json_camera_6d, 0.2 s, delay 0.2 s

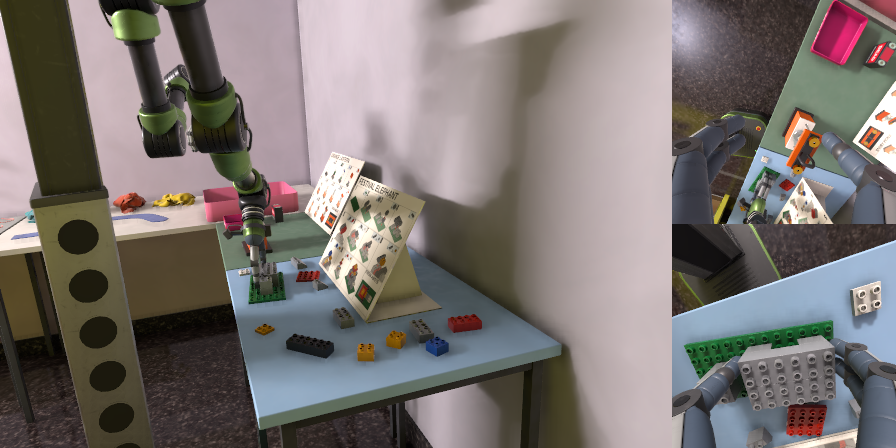R -217 133 1298, 5 96 28, -9 -28 96, 91, tips 0 -51 145, 12 56 147, -12 58 147. L -444 -274 1625, 6 96 26, 82 -20 54, 84, tips 0 51 146, 12 -50 147, -12 -50 147. Base. Camera 492, -6 -96 -26
{"right": {"position": [-0.217, 0.133, 1.298], "rotation": [-0.995, 0.072, -0.068, -0.086, -0.276, 0.957], "gripper": 0.091, "thumb": [0.000, -0.051, 0.145], "index": [0.012, 0.056, 0.147], "middle": [-0.012, 0.058, 0.147]}, "left": {"position": [-0.444, -0.274, 1.625], "rotation": [-0.568, -0.180, 0.803, 0.821, -0.197, 0.537], "gripper": 0.084, "thumb": [0.000, 0.051, 0.146], "index": [0.012, -0.050, 0.147], "middle": [-0.012, -0.050, 0.147]}, "base": [0.000, 0.000, 0.000]}

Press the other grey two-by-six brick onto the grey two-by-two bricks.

{"right": {"position": [-0.218, 0.131, 1.297], "rotation": [-0.995, 0.073, -0.063, -0.080, -0.271, 0.959], "gripper": 0.103, "thumb": [0.000, -0.059, 0.145], "index": [0.012, 0.061, 0.147], "middle": [-0.012, 0.063, 0.147]}, "left": {"position": [-0.444, -0.274, 1.625], "rotation": [-0.568, -0.180, 0.803, 0.821, -0.197, 0.537], "gripper": 0.084, "thumb": [0.000, 0.051, 0.145], "index": [0.012, -0.050, 0.147], "middle": [-0.012, -0.050, 0.147]}, "base": [0.000, 0.000, 0.000]}
